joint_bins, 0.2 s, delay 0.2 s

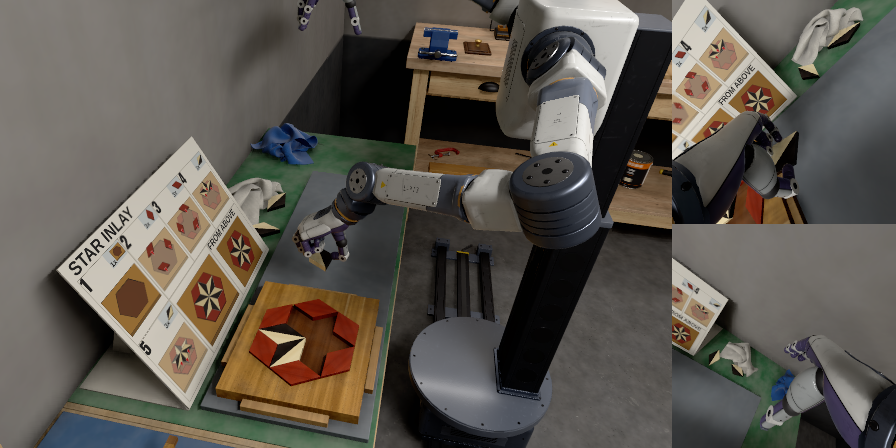R joints 112 9 -80 93 -105 98 -99, 516 70 443, 0 0 -100, 100 0 0, 96, tips 15 -12 123, 21 106 124, 4 106 125, -13 107 122, -28 104 102. L joints 35 80 -62 117 44 -45 45, 461 367 67, -5 4 -100, -99 12 6, 24, tips 17 -20 107, 16 -73 108, 7 -45 63, -10 -43 57, -22 -41 52. Torso joints 789. Camera 305 1139 711, 13 -80 -58, -98 -19 4

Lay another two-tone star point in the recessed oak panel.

128 128 128 128 128 128 128 255 128 128 128 128 128 128 128 128 128 128 128 128 128 128 128 127 136 128 108 155 141 101 23 128 128 128 128 128 128 128 128 128 128 128 128 128 128 128 128
